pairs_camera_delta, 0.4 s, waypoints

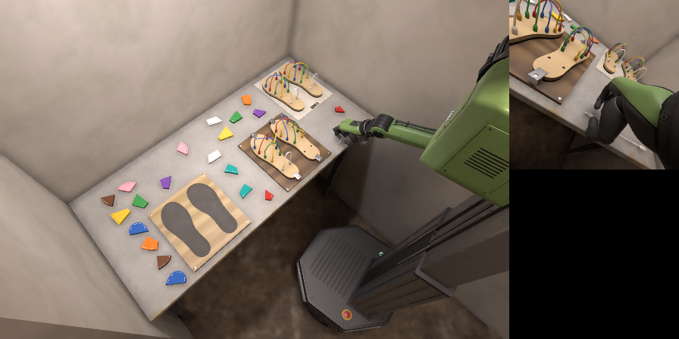R 363 -119 1308, -1 47 88, -68 -65 34, 9, tips 17 29 106, 18 64 108, 6 43 74, -10 40 66. Base. Camera 1105, 1 -49 -87

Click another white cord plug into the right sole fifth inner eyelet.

position x=-4 y=+3 z=+28 rotation rx=-0.4 ry=+0.3 rz=+1.3 grip=-1 thumb thumb_x=+0 thumb_y=+0 thumb_z=+1 index index_x=+0 index_y=+0 index_z=+0 middle middle_x=+0 middle_y=+0 middle_z=+0 ring ring_x=+0 ring_y=+0 ring_z=+0 | base forward=+0 left=+0 turn_left=+0.0
